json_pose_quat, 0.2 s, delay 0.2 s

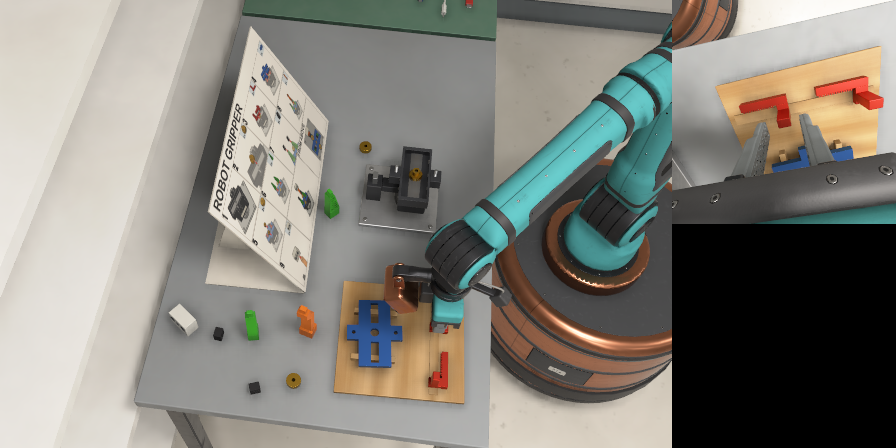R 645 211 889, 0 0 -100, 41 91 0, 36. Camera 1012 660 2082, -18 -49 -85, -95 32 2
{"arm": {"position": [0.645, 0.211, 0.889], "rotation": [0.001, 0.208, 0.978, -0.002], "gripper": 0.036}}

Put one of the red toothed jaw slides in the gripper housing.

{"arm": {"position": [0.646, 0.210, 0.862]}}
